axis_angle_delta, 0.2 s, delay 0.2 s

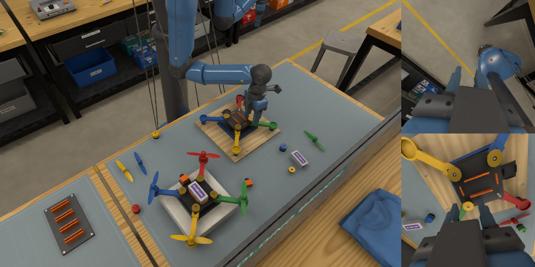R 352 -214 882, 0 0 -100, -76 65 0, 46. L 191 480 910, 0 0 -100, 18 -98 0, 33. Base. Camera 437 -993 1720, -23 58 -78, 93 38 0

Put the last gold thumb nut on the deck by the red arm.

right position: 0.9 -0.7 2.4; rotation: 0.00 -0.01 1.00 7.4
base: 0.0 0.0 0.0
